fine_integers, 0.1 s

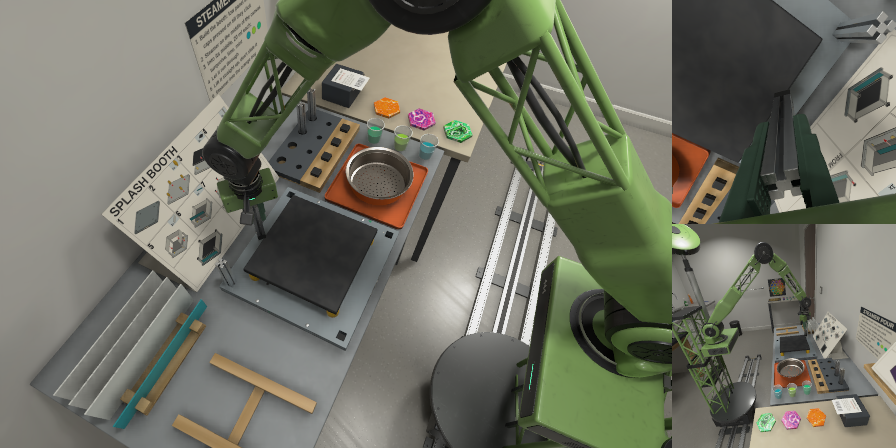R 833 50 184, 0 -1 -100, 70 71 0, 19. Base. Camera 483 429 938, 20 -50 -84, -92 -40 2
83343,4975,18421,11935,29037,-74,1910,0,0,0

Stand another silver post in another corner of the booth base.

83341,4948,18379,11907,29059,-61,25,-289,-5915,1015
